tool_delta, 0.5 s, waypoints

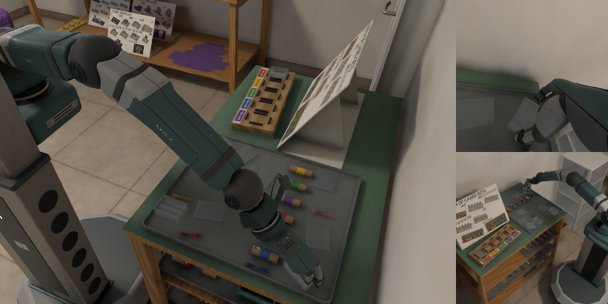R 157 665 366, 25 95 18, 58 0 -82, 43, tips 15 6 124, 15 84 125, 6 43 71. Base. Camera 694, 0 68 73, 100 0 0

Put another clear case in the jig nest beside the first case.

R511500464500500500485t500505500i500495500m500500497 B500500500
